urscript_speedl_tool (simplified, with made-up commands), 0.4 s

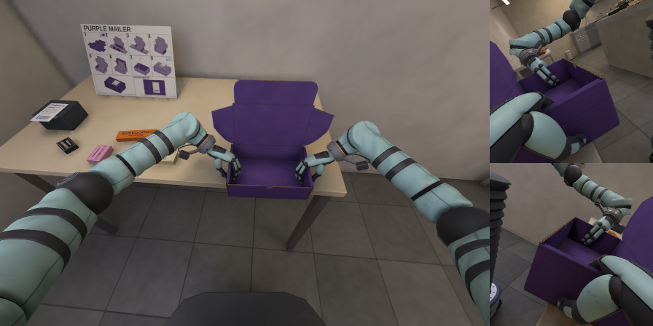R 197 509 333, -19 92 -34, -98 -14 17, 5, tips 15 34 102, 18 51 104, 4 52 104. L -50 507 349, 14 92 -37, -99 16 1, 5, tips 16 -34 103, 17 -51 105, 4 -51 105. Base. Head 0 42. Camera 1330, 0 78 63, 100 0 0

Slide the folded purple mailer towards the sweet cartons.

right: speedl(in_tool([0.001, 0.002, -0.013, -0.02, 0.01, -0.01]), a=5)
right: rq_move(255)
right: set_thumb([0.000, 0.000, 0.000])
right: set_index([0.000, 0.000, 0.000])
right: set_middle([0.000, 0.000, 0.000])
left: speedl(in_tool([-0.002, 0.000, 0.002, 0.03, 0.02, -0.04]), a=5)
left: rq_move(255)
left: set_thumb([-0.003, 0.002, 0.002])
left: set_index([0.000, 0.000, 0.000])
left: set_middle([0.000, 0.000, 0.000])
set_base([0.000, 0.000, 0.000])
set_head([0.00, 0.00])
